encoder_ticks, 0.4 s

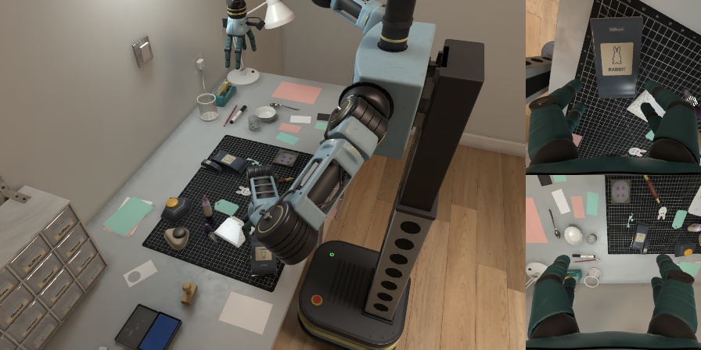R joints 106 33 -93 77 -78 98 134, 543 -171 1149, 0 0 -100, 0 100 0, 112, tips 19 -66 131, 19 66 131, -19 66 131, -19 -66 131. L joints 35 73 -78 128 -129 72 83, 290 268 827, -3 5 -100, 93 37 -1, 83, tips 18 50 131, 19 -49 131, -19 -49 131, -19 50 131. Torso joints 770. Camera -6 890 1740, 30 -65 -70, -92 -38 -4
3249,2424,989,2924,1155,3165,3577,112,19,-66,131,19,66,131,-19,66,131,-19,-66,131,2449,2873,1165,3501,584,2870,2989,83,18,50,131,19,-49,131,-19,-49,131,-19,50,131,770

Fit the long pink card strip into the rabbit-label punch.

3249,2424,989,2924,1155,3165,3578,112,19,-66,131,19,66,131,-19,66,131,-19,-66,131,2447,2886,1170,3494,590,2861,2998,83,18,50,131,19,-49,131,-19,-50,131,-19,49,131,770
